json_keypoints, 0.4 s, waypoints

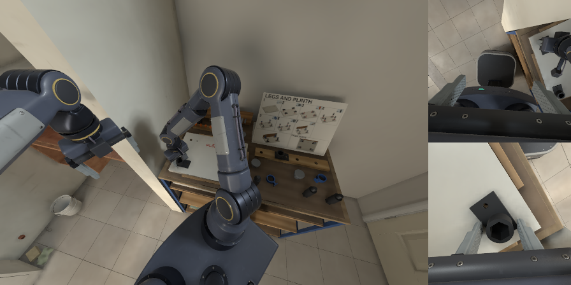R 431 -217 51, -1 0 -100, 1 100 0, 56. L 377 -15 366, 0 0 -100, 0 -100 0, 110. Base. Head -46 52. Camera 24 -55 726, 42 -45 -79, -73 -69 0
{"right": {"points": [432.1, -216.4, 170.7, 430.8, -254.6, 50.8, 431.6, -178.5, 50.7]}, "left": {"points": [377.5, -14.7, 485.9, 377.2, -79.5, 365.8, 377.2, 50.5, 366.0]}, "base": [0.0, 0.0, 0.000], "head": [-0.811, 0.909]}

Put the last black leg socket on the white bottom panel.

{"right": {"points": [415.0, -235.7, 200.1, 413.7, -275.7, 80.1, 414.4, -195.6, 80.1]}, "left": {"points": [377.4, -14.6, 485.8, 377.3, -79.5, 365.8, 377.3, 50.5, 365.9]}, "base": [0.0, 0.0, 0.001], "head": [-0.810, 0.908]}
